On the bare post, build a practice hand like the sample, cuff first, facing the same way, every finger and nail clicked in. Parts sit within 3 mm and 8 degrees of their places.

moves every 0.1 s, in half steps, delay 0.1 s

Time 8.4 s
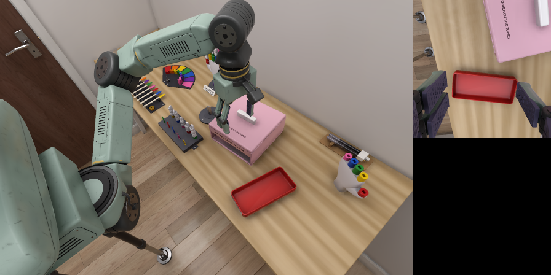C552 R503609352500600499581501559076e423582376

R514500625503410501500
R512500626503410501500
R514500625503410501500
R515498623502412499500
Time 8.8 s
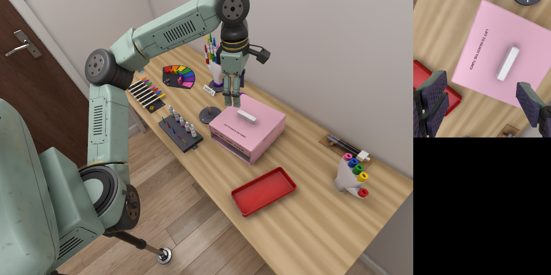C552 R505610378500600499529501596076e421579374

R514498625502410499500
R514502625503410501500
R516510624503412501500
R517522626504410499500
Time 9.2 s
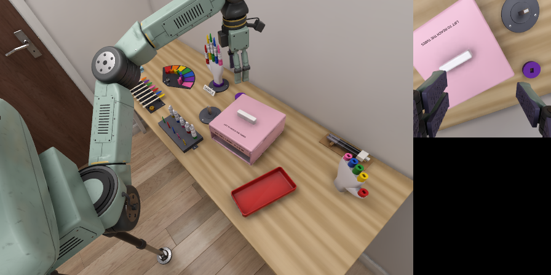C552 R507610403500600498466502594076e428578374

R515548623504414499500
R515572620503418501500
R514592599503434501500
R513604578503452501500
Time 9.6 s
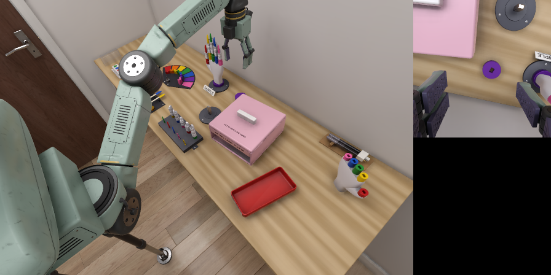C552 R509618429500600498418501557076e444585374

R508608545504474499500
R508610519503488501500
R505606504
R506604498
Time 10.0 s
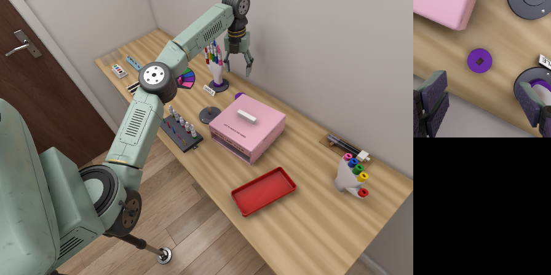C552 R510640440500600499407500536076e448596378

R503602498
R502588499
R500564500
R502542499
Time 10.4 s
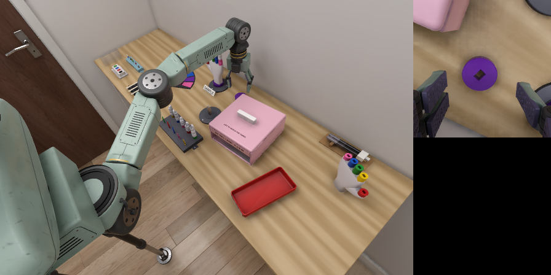C552 R511660440499600499407500536076e443605381

R502520499
hold
hold
hold
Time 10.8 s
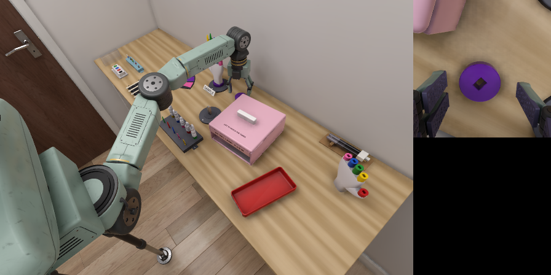C552 R511666440499600500407500536076e442607382

R500500500
R500502500
R505514504
R509528506
R508536504
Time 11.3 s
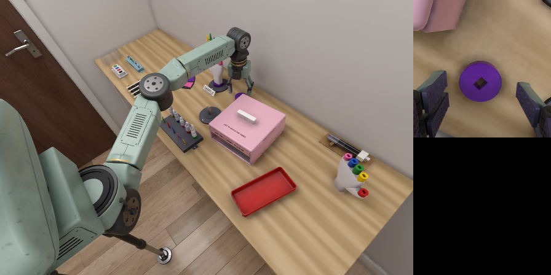C552 R512668440500600500407500536076e443608382

R503536501502500499500
R500522500
hold
hold
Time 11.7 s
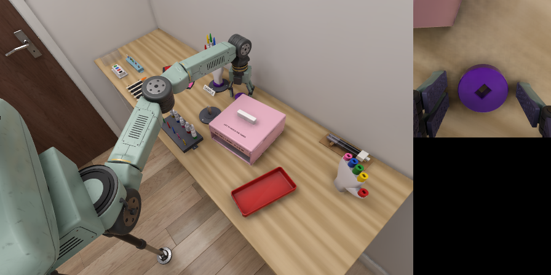C552 R513673441500600500407500536076e443611382

R500500500500500500466
hold
hold
hold
hold
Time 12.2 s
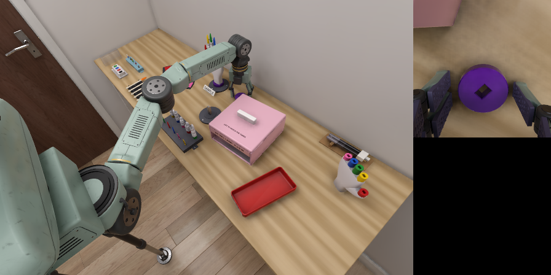C552 R513673441500600500407500536065e443611382

hold
hold
hold
hold
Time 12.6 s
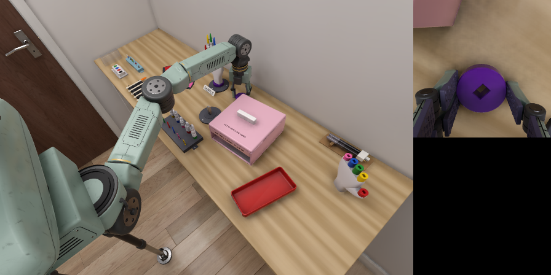C552 R513673441500600500407500536052e443611382

hold
R500482500
R500460500
R496424498500504500500
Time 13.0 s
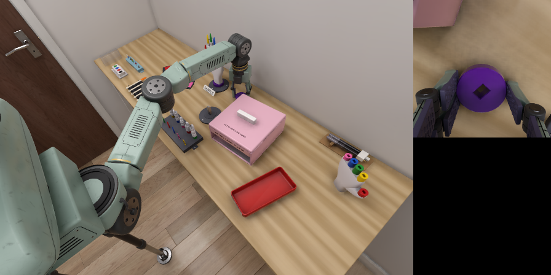C552 R513671441500600500407500536051e443610382

R491398494500510500500
R474386483500528500500
R455398472498548501500
R432428459498572501500
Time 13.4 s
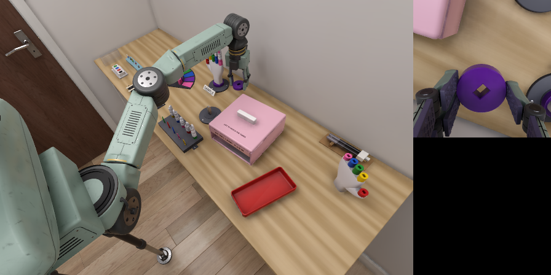C552 R509651438500600501412500548051e441601381

R414462447498588501500
R402494440498598501500
R402516440497600499500
R412544444496594501500
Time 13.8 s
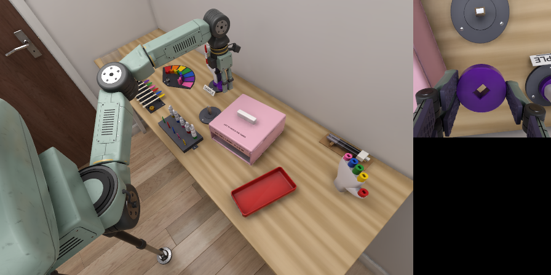C552 R492644428500600501457499590051e418594381

R423564450497584502500
R442562464498564501500
R464544478498540501500
R485522488498520501500
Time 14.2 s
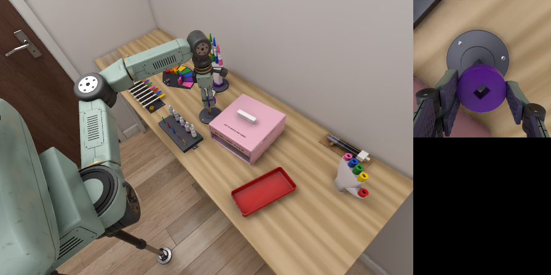C552 R478655419501600501508499600051e397599380

hold
hold
R500500500
hold
R498504501
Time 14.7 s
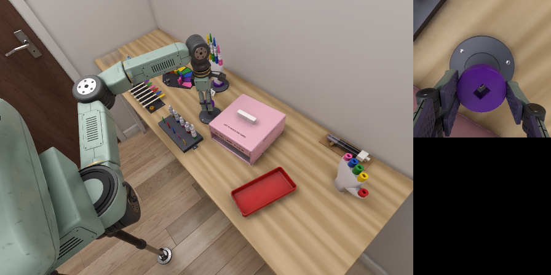C552 R476657418500600500514500599051e395600379

R498506501500498500500
R498508501
R500510500
R500512500
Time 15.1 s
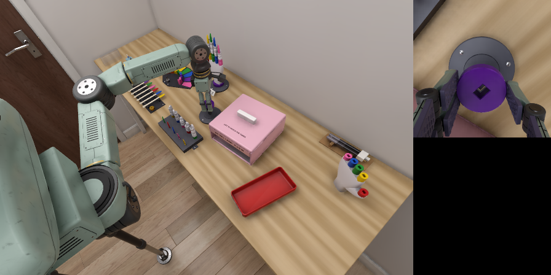C552 R476658418500600500513500599051e395601379

R500512500
R500512500
R500512500
R500512500
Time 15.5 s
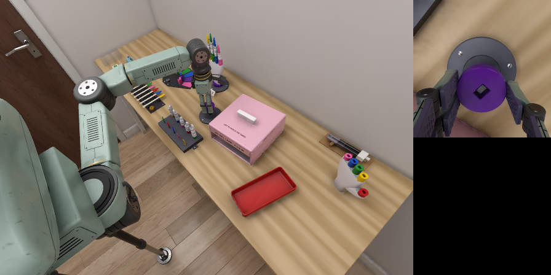C552 R476661418500600500513500599051e394602380

R500512500
R500512500
R499512498
R500512500
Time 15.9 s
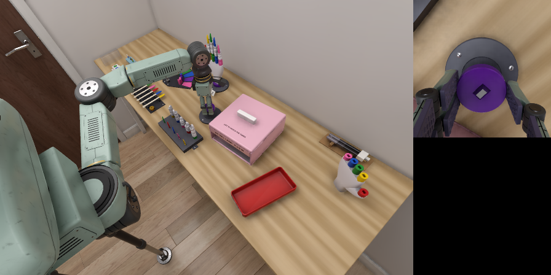C552 R476663418500600500513500599051e394603380

R500512500
R500512500
R500512500
R500512500
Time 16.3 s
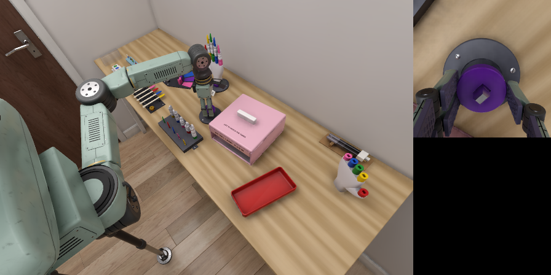C552 R476666418500600500513500599051e394604380

R500512500
R499512498
R499512498
R500512500
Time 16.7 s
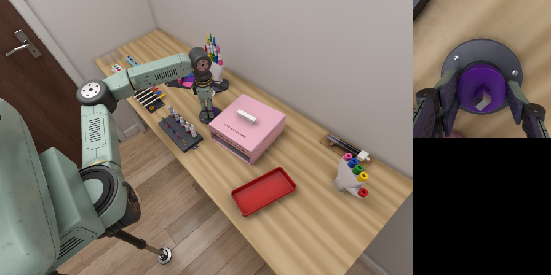C552 R476668418500600500513500599051e394605380

R500512500
R500510500
R500506500
hold
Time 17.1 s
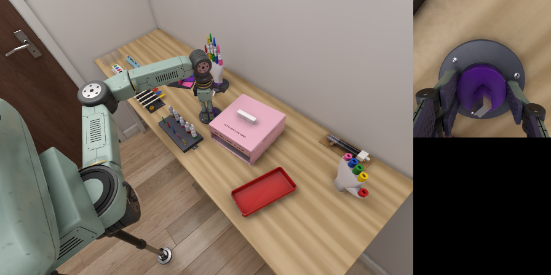C552 R476670418500600500513500599051e394606381

hold
R500500500
hold
hold
hold
R500500500500500500516
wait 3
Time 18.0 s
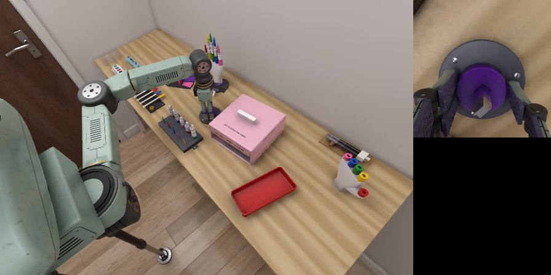C552 R476670418500600500513500599057e394606381

hold
hold
hold
R500488500
R498472501
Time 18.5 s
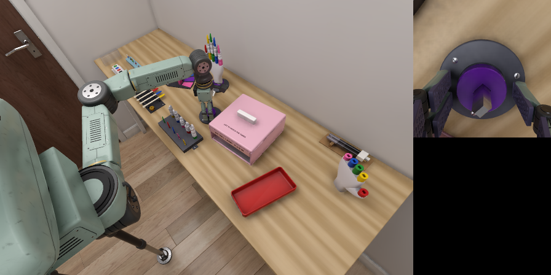C552 R476670418500600500513500599067e394606381

R502438499500498500500
R509408492
R528386474500492500500
R549384458500484500482
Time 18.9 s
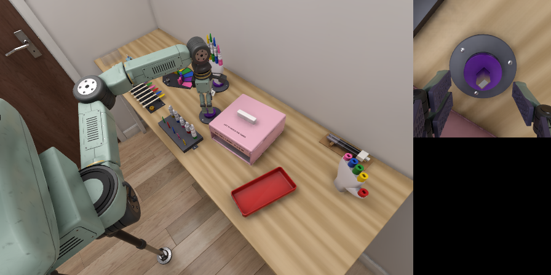C552 R477656417500600500512500599067e395601380

R571394438500474500500
R587414425500468500500
R592448419500460500500e571464498
R592474419500452500500e574492506
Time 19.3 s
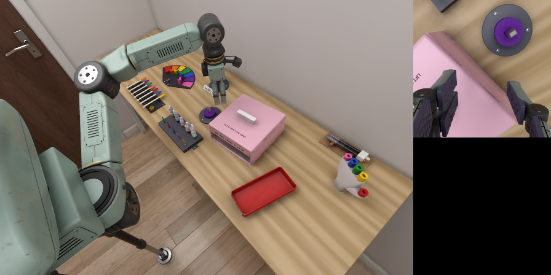C552 R493636404500600501493499600052e405588378

R596492417499446498500e578496505
R592500419499446498500e582500503
R596500417499444498500e588504501
R594500418500444500500e589500493
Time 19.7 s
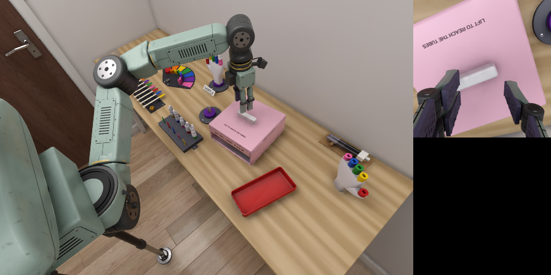C552 R512634386500600500457500590049e421586378

R594500418500444500500e590490483
R594500418499444498500e593504484
R594500418499444498500e598510480
R591500420499444498500e594502471
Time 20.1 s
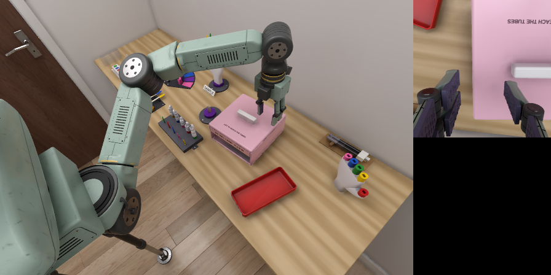C552 R532634369500600500425500566049e440586376

R592500419500444500500
R596498417502444499500
R594500418502444499500
R592500419501446497500
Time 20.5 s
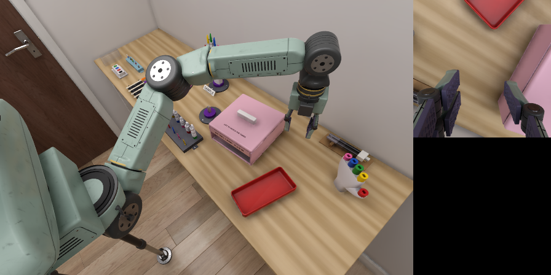C552 R551634353499600500405499532049e461586368

R596500417499448498500
R594500420499454498500
R589500424501462497500
R582500428501470497500
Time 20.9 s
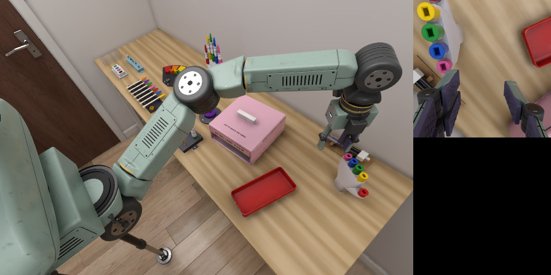C552 R570634336499600499400499497049e480586353

R563500446502480499500
R542500465502488499500
R519500485501494497500
R507500496499498498500
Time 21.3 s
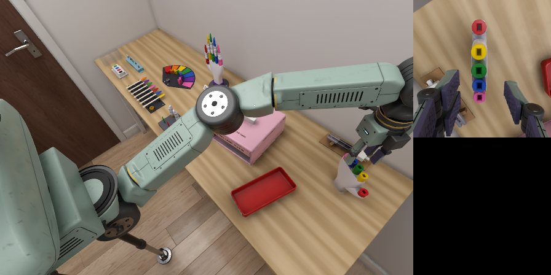C552 R582634325500600500401500484049e493589337

hold
hold
R501514502
R502528503500502500490
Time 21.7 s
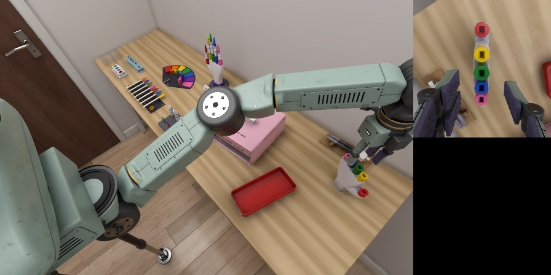C552 R582634325500600500401500484049e494590336

R502550503
R501562502
R500558500
R500540500
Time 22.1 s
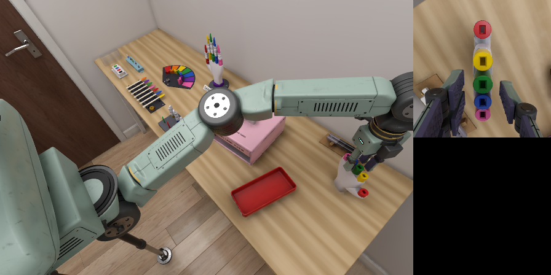C552 R582644326500600500401500485039e494593339

R499520498
hold
hold
R501500502500500500460
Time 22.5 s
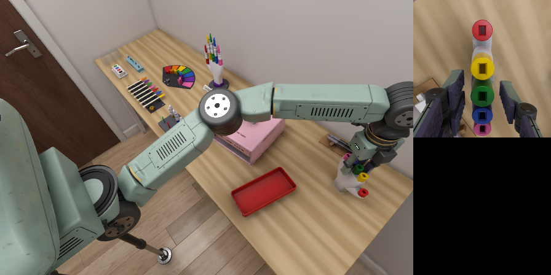C552 R582648326500600500401500484039e494595341

hold
R500500500
hold
hold
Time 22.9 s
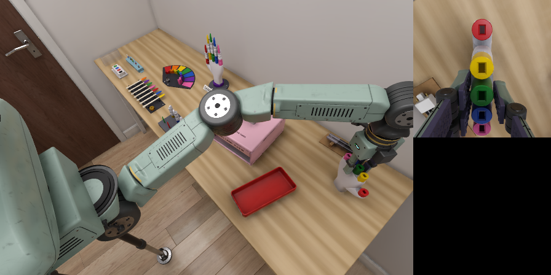C552 R582648326500600500401500484024e494595341

hold
hold
hold
R500484500
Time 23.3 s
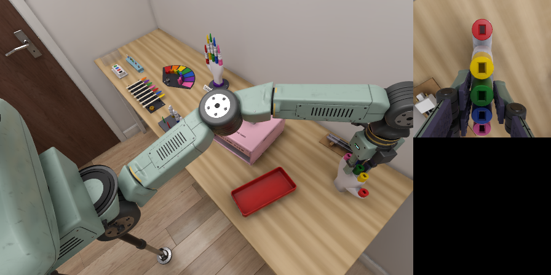C552 R582648326500600500401500484024e494595341

R495462503500502500500
R481428515500510500500
R462402533500520500500
R439386556500534500500
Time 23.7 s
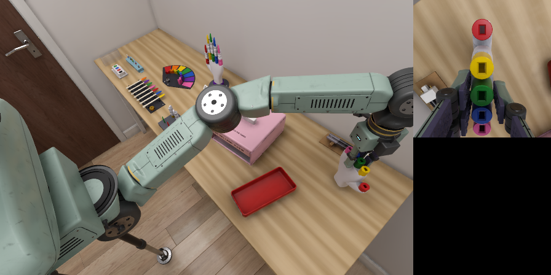C552 R580638328500600500401500489024e492592341

R418390572500548500500
R408418581500560500500
R403448585498570501500
R399474587499576503500
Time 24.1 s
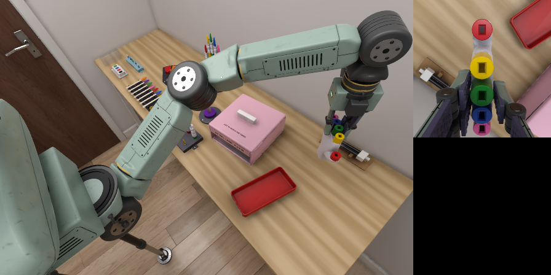C552 R563619342501600500403501525024e478581351

R399492587499576503500
R404500583501574502500
R402502587500576500500
R403502585498576501500
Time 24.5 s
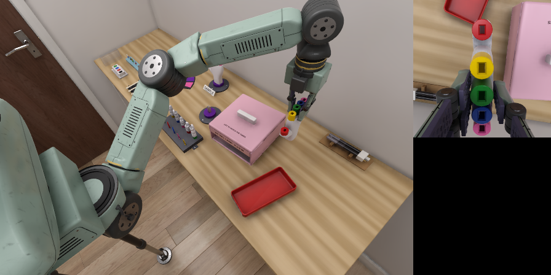C552 R543616360501600501429500571024e459580365

R401502586499576503500
R401502586499576503500
R404500586501574502500
R402500587500576500500
